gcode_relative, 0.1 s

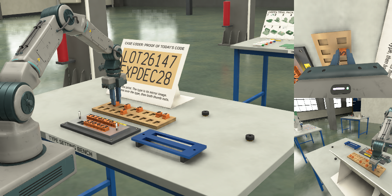R 688 83 34, 1 0 -100, 98 -20 1, 21. Base. Camera -609 -857 535, 82 49 -29, 50 -86 -5

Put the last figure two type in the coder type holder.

G91 G1 X0.0 Y0.1 Z2.9 A0.0 B0.0 C0.0 S0.0
